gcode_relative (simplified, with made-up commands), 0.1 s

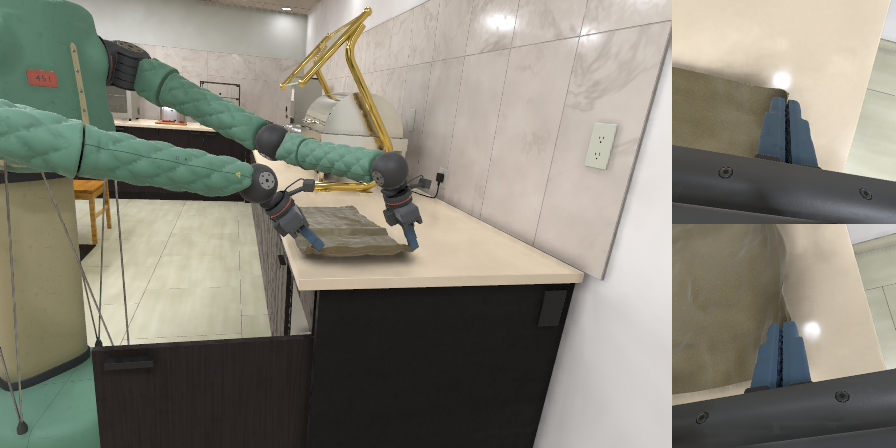R 911 185 923, 45 56 -70, 73 -68 -7, 2. L 1085 362 923, 25 36 -90, 73 -68 -7, 2. Camera 1428 -616 1248, -49 83 -28, 85 53 8

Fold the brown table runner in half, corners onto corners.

T1 G91 G1 X-0.2 Y0.3 Z0.2 A0.0 B0.0 C0.0 S0.9
T2 G91 G1 X-0.2 Y0.4 Z0.2 A0.0 B0.0 C0.0 S0.5
